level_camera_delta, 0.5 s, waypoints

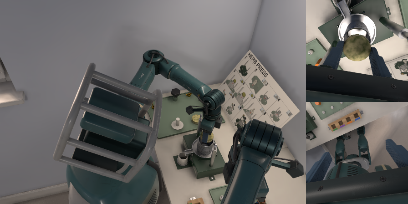R 188 639 315, 0 100 0, 6 0 -100, 110. L 215 984 746, 1 100 0, 44 0 90, 51. Base. Camera 1151, -1 73 69, 100 1 0

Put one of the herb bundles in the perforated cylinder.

R500500500 L500524500500500500492 B500500500
